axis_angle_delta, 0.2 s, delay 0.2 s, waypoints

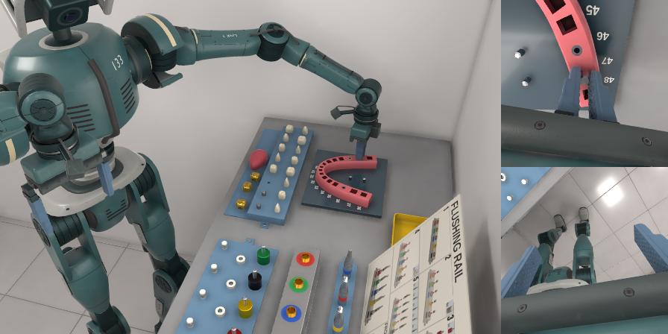R 358 -213 370, 0 0 -100, 0 -100 0, 110. L 449 609 55, 0 0 -100, -24 97 0, 11. Base. Camera 997 -460 923, -54 58 -62, 74 67 -3

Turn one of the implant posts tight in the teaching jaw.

right position: 0.0 0.0 0.0
left position: 0.1 -0.1 0.0; rotation: 0.00 0.00 -1.00 48.7; gripper: 0.8
base: 0.0 0.0 0.1
